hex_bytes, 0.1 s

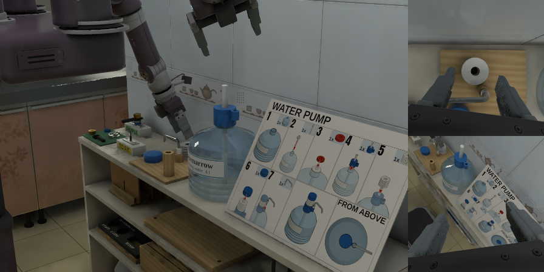R 47 131 1012, 22 73 64, 93 -36 8, 94. L -69 487 1558, 37 91 17, 44 -1 -90, 67. Base. Camera 583, 0 31 95, 100 1 0

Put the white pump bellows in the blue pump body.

8008008008008008000008147FE8598008008004A1800800800
